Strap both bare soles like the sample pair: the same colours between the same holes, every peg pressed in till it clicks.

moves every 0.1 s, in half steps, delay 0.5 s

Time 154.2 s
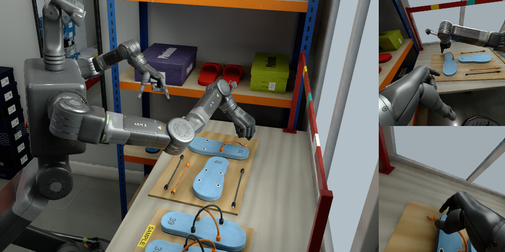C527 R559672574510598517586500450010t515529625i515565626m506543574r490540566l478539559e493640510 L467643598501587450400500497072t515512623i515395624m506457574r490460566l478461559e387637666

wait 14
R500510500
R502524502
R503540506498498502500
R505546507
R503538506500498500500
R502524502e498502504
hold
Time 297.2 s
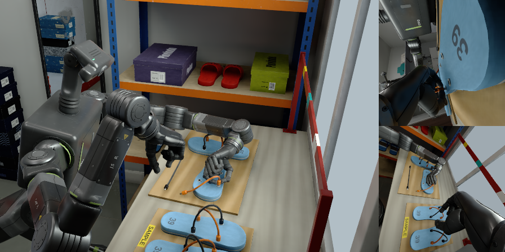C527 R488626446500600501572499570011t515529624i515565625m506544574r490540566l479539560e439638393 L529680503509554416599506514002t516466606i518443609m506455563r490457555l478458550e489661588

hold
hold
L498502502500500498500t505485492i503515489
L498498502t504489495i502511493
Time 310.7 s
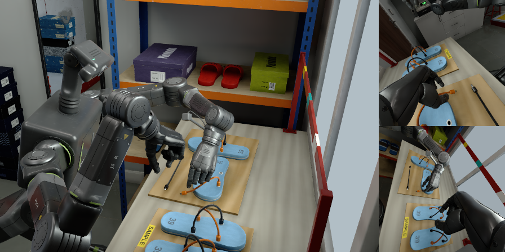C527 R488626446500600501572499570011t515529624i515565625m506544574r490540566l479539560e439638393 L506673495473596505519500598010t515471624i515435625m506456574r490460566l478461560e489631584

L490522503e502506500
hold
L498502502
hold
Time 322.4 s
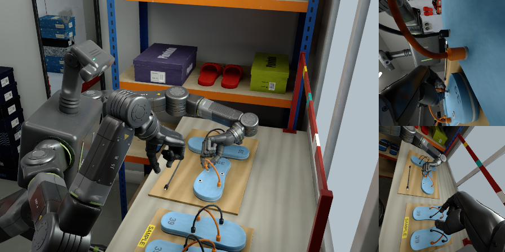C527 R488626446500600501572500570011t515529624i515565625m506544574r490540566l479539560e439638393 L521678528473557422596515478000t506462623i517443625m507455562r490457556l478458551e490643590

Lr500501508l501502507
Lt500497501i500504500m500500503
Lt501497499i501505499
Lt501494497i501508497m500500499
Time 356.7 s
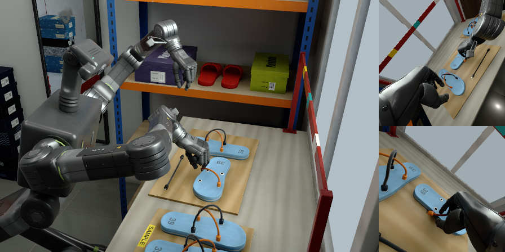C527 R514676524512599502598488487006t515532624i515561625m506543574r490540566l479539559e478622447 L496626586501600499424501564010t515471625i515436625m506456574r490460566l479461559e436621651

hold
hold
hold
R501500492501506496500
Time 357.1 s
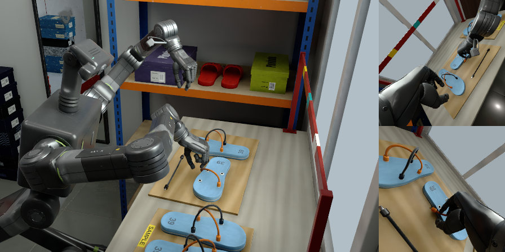C527 R512677525504600495599496511007t515531624i515562625m506543574r490540566l479539560e477622445 L497626586501600499424501564010t515471625i515436625m506456574r490460566l479461559e436621651

R502504486503512492500
R504506482503514490500
R502506484503514490500
R497504490503514490500e499494504
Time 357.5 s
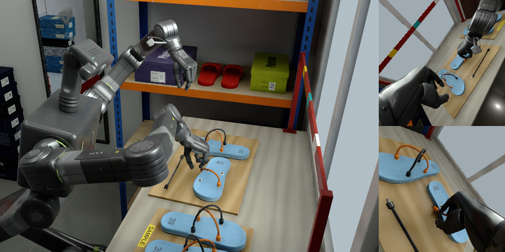C527 R511677525501600495598500519007t515531624i515562625m506543574r490540566l479539560e477623443 L497626586501600499424501564010t515471625i515436625m506456574r490460566l479461559e436621651

R493504495503514490500i500502501
R486506502501514490500
R481510506501514490500
R479514509501514492500
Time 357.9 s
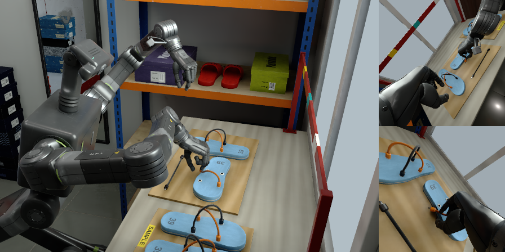C527 R512678523506600496599495512007t515531624i515562625m506543574r490540566l479539560e477623442 L497626586501600499424501564010t515471625i515436625m506456574r490460566l479461559e436621651

R480518512503514492500
R480520514503514492500i500495499
R482522514503512494500i501492498
R486520514i502488498
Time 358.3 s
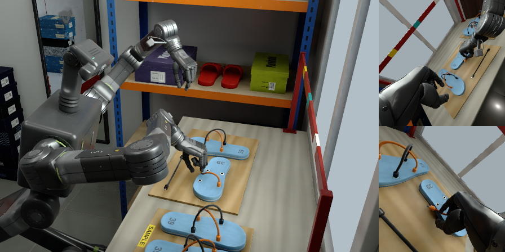C527 R511679523513599497599487501008t515531624i515565626m506543574r490540566l479539560e477622444 L496626586501600499424501564010t515471625i515436625m506456574r490460566l479461559e436621651

R490518513501500504500i502484497
Ri503481496
Ri503479496
Ri503477495
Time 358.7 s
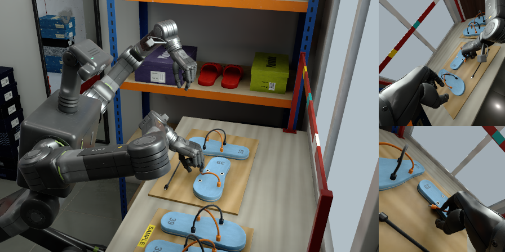C527 R509679524521598497597479490012t515531624i514573627m506543574r490540566l479539560e479622449 L496626585501600500424501565010t515471625i515436625m506456574r490460566l479461559e437621651

Ri504477495
Ri503479495
Ri500499500
Ri498509503
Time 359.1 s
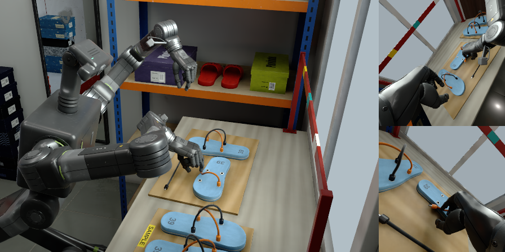C527 R508680524523597497596477486013t515531624i514574627m506543574r490540566l479539560e479623452 L497626585501600500424501565010t515471625i515436625m506456574r490460566l479461559e437621651

Ri498512503
hold
Ri499505501
Ri499504501
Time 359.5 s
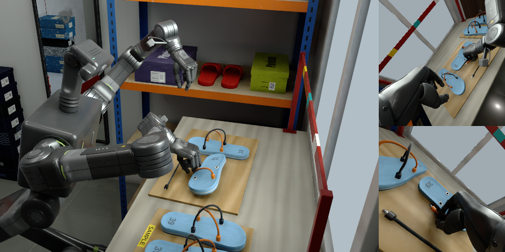C527 R508682527521598497597479488001t515531624i517550622m506543574r490540566l479539560e480624453 L497626586501600499423501564010t515471625i515436625m506456574r490460566l479461559e436621651

Ri499505501
hold
Ri499504501
hold
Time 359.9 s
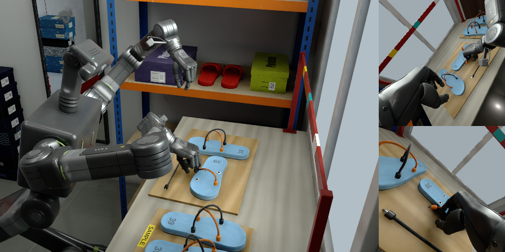C527 R507682526520598498597480488006t515531624i516560624m506543574r490540566l479539560e480624453 L496626586501600500424501564010t515471625i515436625m506456574r490460566l479461559e436621651

R498498498500498500500t500499501i499504501
R498492500502492500500
R498486500504484499500
R498478500506476499500i500502500
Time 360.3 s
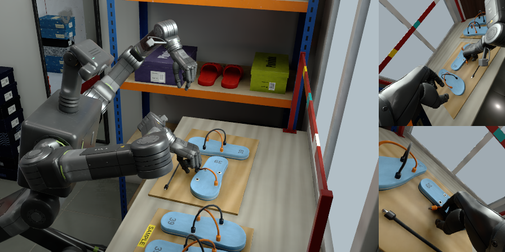C527 R507682526520598498597480488007t515531624i515563625m506543574r490540566l479539560e480624452 L496626586501600499424501564010t515471625i515436625m506456574r490460566l479461559e436621651

R498476504506468501500i500499500e488494454
R503478506506464501500i500498499e485494456
R509482507506464501500
R515486510506466501500
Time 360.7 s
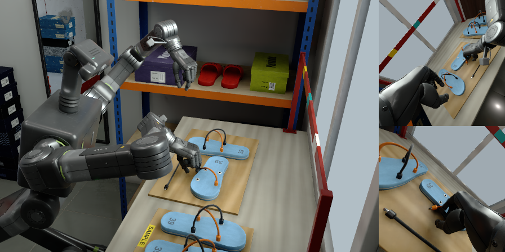C527 R507681526520598499598480492010t514530625i515566626m506543574r490540566l479539560e479624451 L497626586501600499424501564010t515471625i515436625m506456574r490460566l479461559e436621651

R515490510504470501500
R513494508504474501500
R508494503506484501500
R502496500504492501500
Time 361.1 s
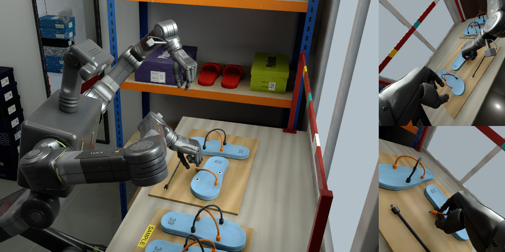C527 R508677528519598507597480513009t514530625i515564625m506543574r490540566l479539560e477623443 L496626585501600499424501564010t515471625i515436625m506456574r490460566l479461559e436621651

hold
hold
hold
hold
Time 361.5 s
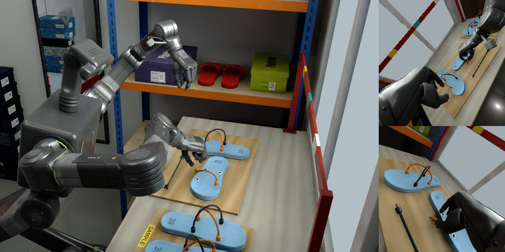C527 R511676530516598514593480532009t514530625i515564625m506543574r490540566l479539560e475625437 L497626586501600499424501564010t515471625i515436625m506456574r490460566l479461559e436621651

R499506494504500502500t501503499
R499512490507498505500t501507498i501495499m500500499r500500499l500500499
R500516488509496507500t500501500i500499500m500500501r499500500l501500500
R497516490509496507500t500502500i500498500m500501500r500500499
R499518496t500497501i500501501m500500501r500500501l500500501
R498518500
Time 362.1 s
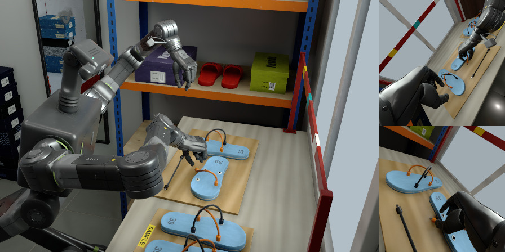C527 R511675530516598515592480534009t514530625i515564625m506543574r490540566l479539560e475626435 L497626586501600499424501564010t515471625i515436625m506456574r490460566l479461559e436621651

R498516502502500500500i500501500
R498512500
R498508498r500500499
R498506498
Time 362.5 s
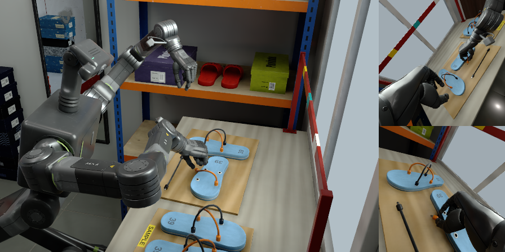C527 R511679529511597521592482534005t515533624i515562625m506543574r490540566l479539559e474630431 L497626585501600499424501564010t515471625i515436625m506456574r490460566l479461559e436621651

hold
hold
hold
hold
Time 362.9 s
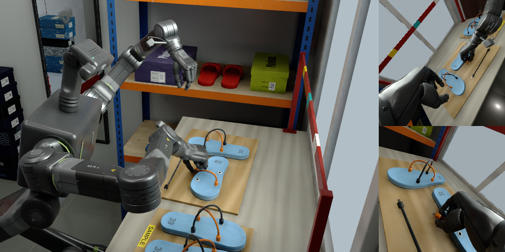C527 R511682529510597522592482534007t515531625i516562625m506543575r490540567l478539560e475633431 L497626586501600499424501564010t515471625i515436625m506456574r490460566l479461559e436621651

hold
hold
hold
hold
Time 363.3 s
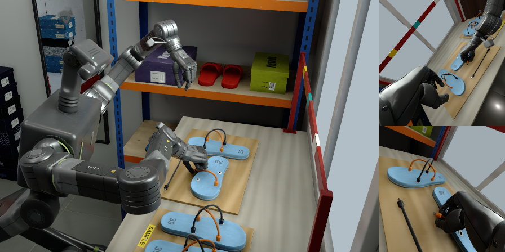C527 R511683529511597522592482534006t515531624i516562625m506543575r490540566l478539560e475633431 L496626586501600499424501564010t515471625i515436625m506456574r490460566l479461559e436621651

hold
hold
hold
Rt500503500i500498500
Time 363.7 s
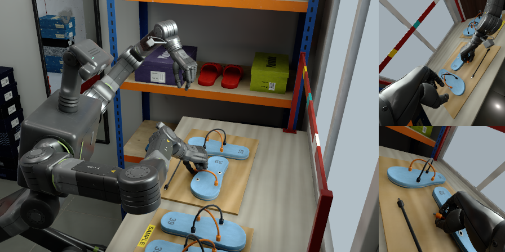C527 R511683529510597522592482534006t515531624i516562625m506543575r490540566l478539560e475633431 L496626586501600499424501564010t515471625i515436625m506456574r490460566l479461559e436621651

Rt500505500i500496500
Rt500506500i500496500
R500500500t500506500i500496500
Rt500504499i500497499m500500499l500500499
Rt500509497i501492498m500500498r500500498l500501498
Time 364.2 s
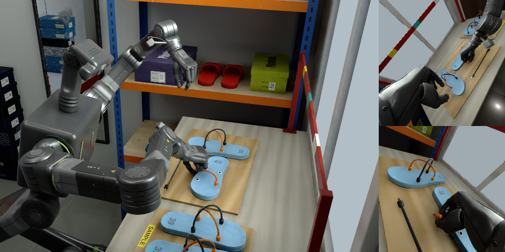C527 R511683529510597522592482534006t515531624i516562625m506543575r490540566l478539560e475633431 L496626586501600499424501564010t515471625i515436625m506456574r490460566l479461559e436621651

Rt501513495i502488496m500500497r500500497l501500497
Rt501513496i502488496m500500497r500500497l501501497
Ri502488496m500500497r500500497
Rm500500497r500500497l501501498
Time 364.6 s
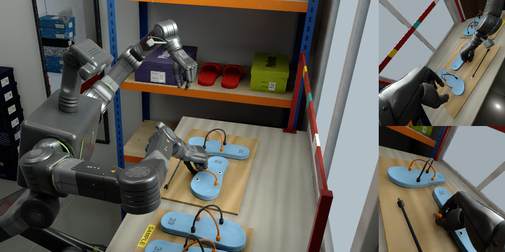C527 R511683529510597522592482534002t515535625i516560626m506543575r490540566l478539560e475633431 L496626586501600499424501564010t515471625i515436625m506456574r490460566l479461559e436621651

Rm500500497r500500497l500500498
Rm500500497r500500497l500500498
hold
Rm500500497r500501497l500501498
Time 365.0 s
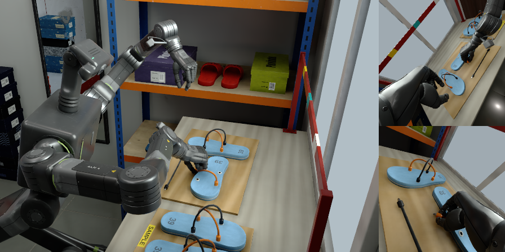C527 R511683529510597522592482534000t515536624i516559626m506544572r490540563l479539557e475633431 L497626586501600499424501564010t515471625i515436625m506456574r490460566l479461559e436621651

R498496498e499488504
R498490498498500502500m500500497l500501498e499484504
R500482500494500503500
R500476500490500501500m500501498r499501499l500501499
R500474502484500498500
R500476502476500495500
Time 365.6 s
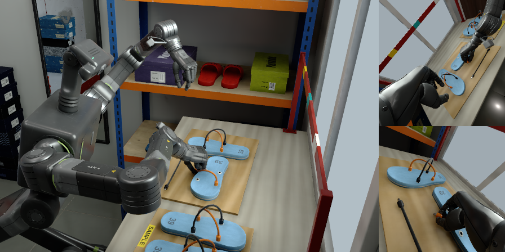C527 R511683529510597522592482534000t515536624i516559626m507544567r490540558l479540553e475633431 L497626586501600499424501564010t515471625i515436625m506456574r490460566l479461559e436621651

R501478504469500492500r500502500
R504480502465500490500
R502482502465500490500
R502484502465500490500e501454559
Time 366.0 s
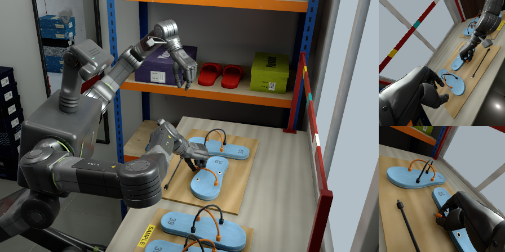C527 R511681529509598518592485535000t515536625i516559626m507544564r490541556l478542551e475629433 L497626586501600499424501564010t515471625i515436625m506456574r490460566l479461559e436621651

R501486504465498490500
R501484504465498488500
R501484504465498488500
R504488502465498488500
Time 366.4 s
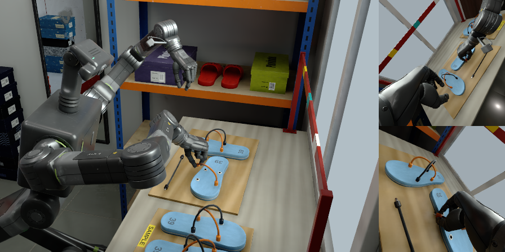C527 R512677529514599498592488538001t515536625i516559626m507545563r490543556l478542551e476621441 L497626586501600499424501564010t515471625i515436625m506456574r490460566l479461559e436621651

R506490501465498488500
R506494501465498488500
R508496499466498486500
R510498499466498486500e502506549
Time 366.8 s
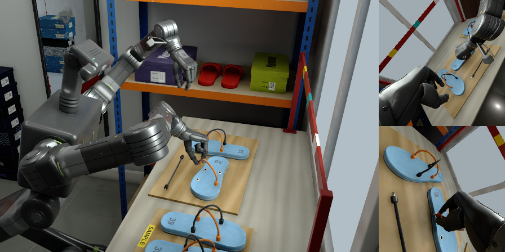C527 R513674529522594474590491541001t515536625i516559626m507545563r490543556l478542551e476613454 L497626586501600499424501564010t515471625i515436625m506456574r490460566l479461559e437621651

R510502499467496488500e509524539
R508506499473496491500e514536530
R506510497479498493500e513532522
R504510499485500494500e508524517
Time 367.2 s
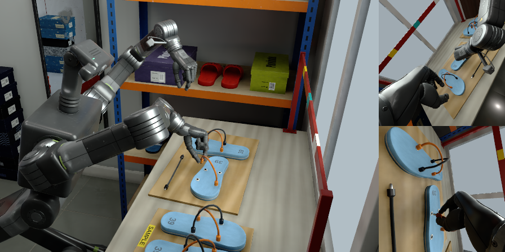C527 R515672529530582452589494545001t515536625i516559626m507545563r490543556l478542551e475608465 L497626586501600500424501564010t515471625i515436625m506456574r490460566l479461559e437621651

R498512500490498499500e509524511
R498512498e510526501
R500506498500500502500e508522499
Re502506500
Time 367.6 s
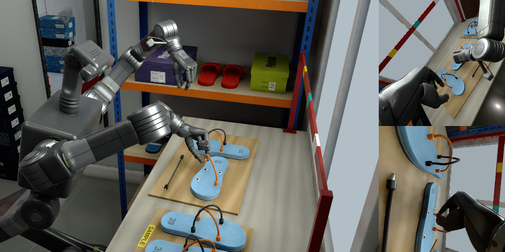C527 R518672529538567436588497548001t515536625i516559626m507545563r490543556l478542551e476612473 L497626586501600500424501564010t515471625i515436625m506456574r490460566l479461559e437622651

hold
hold
hold
hold
